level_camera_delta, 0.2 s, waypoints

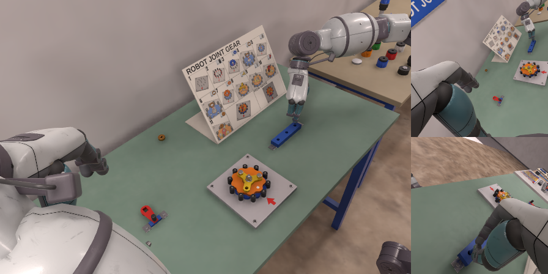R 260 754 848, 0 100 0, -40 0 -92, 1, tips 21 42 153, 24 73 155, 9 54 82. L -196 341 229, 0 100 0, 8 0 -100, 119, tips 21 14 152, 30 -130 154, 6 -130 154. Base. Camera 820, -7 70 71, 100 9 0

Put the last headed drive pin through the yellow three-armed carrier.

R493481490500505500499t501512497i502488496m500500498 L500500500t500500500 B500500500
